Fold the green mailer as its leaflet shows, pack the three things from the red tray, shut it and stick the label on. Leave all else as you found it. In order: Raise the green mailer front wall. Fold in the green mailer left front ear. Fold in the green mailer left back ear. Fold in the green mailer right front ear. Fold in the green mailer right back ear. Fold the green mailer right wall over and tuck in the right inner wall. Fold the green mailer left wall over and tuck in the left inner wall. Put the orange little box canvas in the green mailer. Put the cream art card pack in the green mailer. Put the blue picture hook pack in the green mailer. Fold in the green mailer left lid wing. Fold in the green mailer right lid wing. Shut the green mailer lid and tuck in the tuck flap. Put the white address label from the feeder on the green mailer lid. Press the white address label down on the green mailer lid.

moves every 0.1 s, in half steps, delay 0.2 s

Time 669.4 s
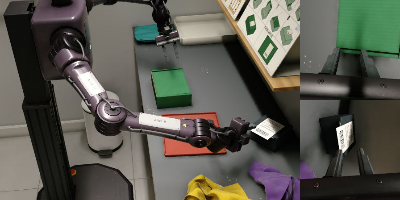C535 R588739532569535563526406523026e463690494 L520741670523592468403521489038e442680731

hold
hold
hold
R498500500
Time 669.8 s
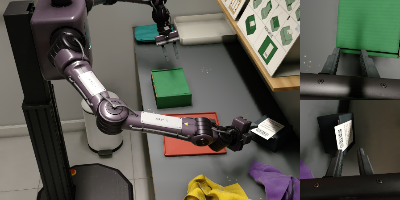C535 R588739532569536562527407524026e465690495 L520741670523592468403521489038e441680731

hold
R496498499
hold
hold
R499504504
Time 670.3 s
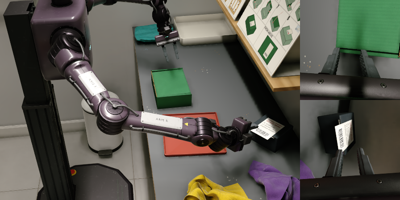C535 R588739532569536562527407524026e465690495 L520741670523592468403521489038e441680731

R510528512
R521552523
R528554529
R530542531
